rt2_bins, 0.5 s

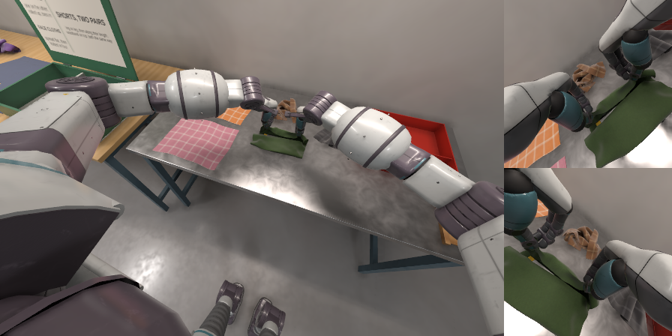R 778 72 65, -2 0 -100, 96 27 -2, 0, tips 20 52 152, 26 70 155, 5 63 152. L 749 219 77, -1 0 -100, -99 11 1, 0, tips 23 -54 150, 28 -74 155, 6 -69 153. Base. Head 24 57. Camera 156 28 671, 49 22 -84, 41 -91 0

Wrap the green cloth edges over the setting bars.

0 108 128 129 125 138 128 255 128 128 128 128 128 128 128 128 128 110 128 123 128 140 128 255 128 128 128 128 128 128 128 128 128 128 128 128 128 128
